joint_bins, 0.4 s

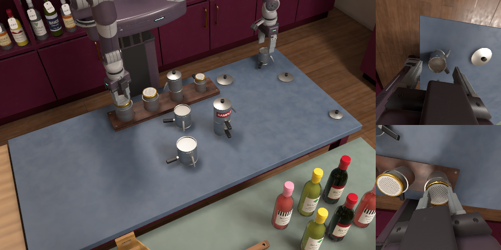R joints -2 47 22 127 0 -17 -18, 296 -181 940, 0 0 -100, 34 -94 0, 43. L joints 63 43 50 62 0 25 23, 244 556 918, 0 0 -100, 100 -5 0, 79. Torso joints 877. Base. Camera 1462 -378 1972, -64 26 -73, 43 90 -5

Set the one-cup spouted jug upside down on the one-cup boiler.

129 128 128 128 128 128 128 115 128 130 128 127 128 127 128 214 128 128 128 128
